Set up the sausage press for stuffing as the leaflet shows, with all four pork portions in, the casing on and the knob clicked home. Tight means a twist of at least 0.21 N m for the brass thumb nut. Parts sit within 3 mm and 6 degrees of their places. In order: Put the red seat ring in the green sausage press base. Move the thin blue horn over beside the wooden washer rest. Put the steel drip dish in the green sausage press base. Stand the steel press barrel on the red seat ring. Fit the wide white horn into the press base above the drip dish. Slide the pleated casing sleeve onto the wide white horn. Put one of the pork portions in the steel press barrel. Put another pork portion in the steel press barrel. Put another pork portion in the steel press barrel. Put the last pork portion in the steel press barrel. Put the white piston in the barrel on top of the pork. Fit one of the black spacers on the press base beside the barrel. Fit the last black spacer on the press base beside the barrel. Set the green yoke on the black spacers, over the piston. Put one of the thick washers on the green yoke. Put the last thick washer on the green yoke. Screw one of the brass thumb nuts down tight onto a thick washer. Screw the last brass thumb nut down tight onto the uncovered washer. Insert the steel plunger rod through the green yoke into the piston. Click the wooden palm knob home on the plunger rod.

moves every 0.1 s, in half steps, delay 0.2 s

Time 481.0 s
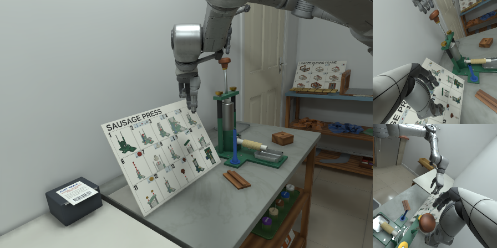C517 R539504504503600495445498417070t512508634i526595636m507594635r489544572e635462532 L502544436501600499508499400045t514480634i526418636m506419635r490457571e526468330

hold
R507512499
R507524499500502500500
R507528499
R504526499
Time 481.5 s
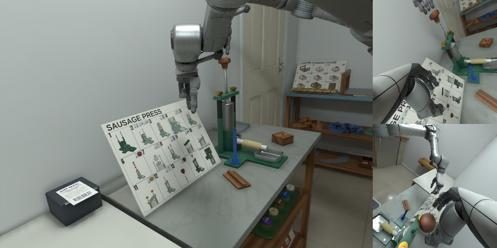C517 R539505504503600495445498417070t512508634i526595636m507594635r489544572e635462532 L502545436501600499508499400045t514480634i526418636m506419635r490457571e526468330

R504520499
R504514499
hold
hold
R504498499
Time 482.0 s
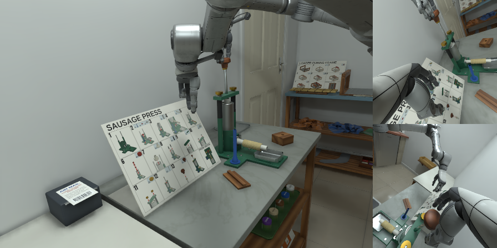C517 R539511504504600495444498417070t512508634i526595636m507594635r489544572e636465534 L502545436501600499508499400045t514480634i526418636m506419635r490457571e526468330

Re493498495
hold
hold
Rt500501500i500499500m500498500
Rt501504500i500496500m500495500
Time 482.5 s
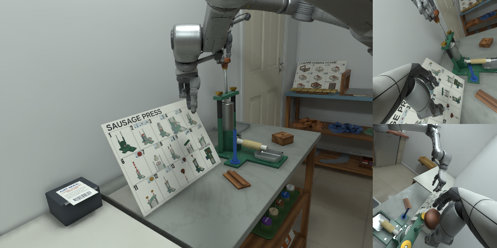C517 R539512504504600495444498417070t512508634i526595636m507594635r489544572e636465533 L502545436501600499508499400045t514480634i526418636m506419635r490457571e526469330

hold
Rt501504500i500496500m500495500
Rt501504500i500495500m500495500
Rt501504500m500495500
Rt501504500i500495500m500495500
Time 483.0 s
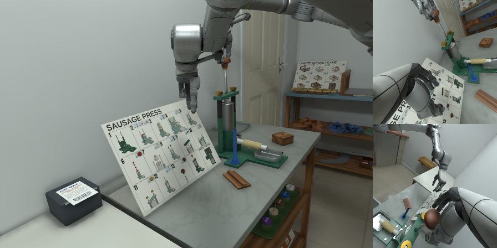C517 R539512504504600495444498417061t512512634i526590636m507589635r489544572e636465533 L502545436501600499508499400045t514480634i526418636m506419635r490457571e526468330

Rt501504500i500495500m500495500
Rt501504500i500495500m500495500
Rt501504500i500495500m500495500
Rt501504500i500494500m500495500
Rt500499500i500494500m500501500
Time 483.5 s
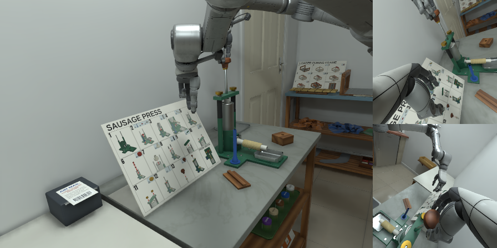C517 R539512504504600495444498417048t513518634i526582636m506581635r489544572e636465533 L502545436501600499508499400045t514480634i526418636m506419635r490457571e526468330

Rt500501500i500499500m500499500
Rt501509499i500497499m500496499r500500498
Rt502518497i499494498m500492497r500500497
Rt502522496i499490498m500490497r500500497
Rt502521496r500500497
Rt502521496i499489498m500489497r500500497
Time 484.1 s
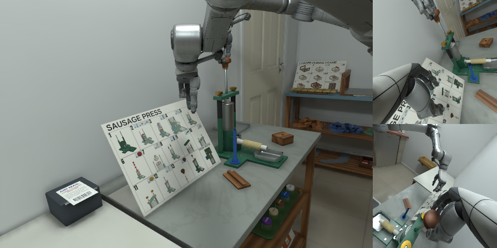C517 R539512504504600495444498417045t513519634i526579635m507579635r489544570e636465534 L502545436501600499508499400045t514480634i526418636m506419635r490457571e526468330

Rt501521496r500500497
Rt501521496r500500497
Rt502521496r500501497
Rt502521496r500501497
R506498498501500502500t502521496r500501497
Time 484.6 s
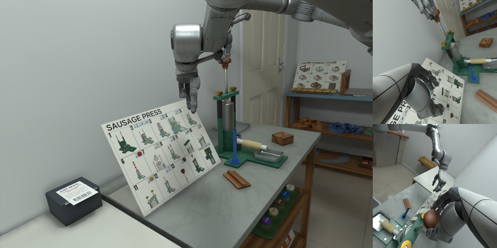C517 R539512504504600495444498417043t513519634i526578635m507579635r489544565e636465533 L502545436501600499508499400045t514480634i526418636m506419635r490457571e526468330

R505498493504500502500t502521496i498490498r500501497
R505498491507500502500t502521496
R507498489507500502500t502521496r500501499
R505498491506500501500t502521496r500501499
R507498492504500502500t502521496
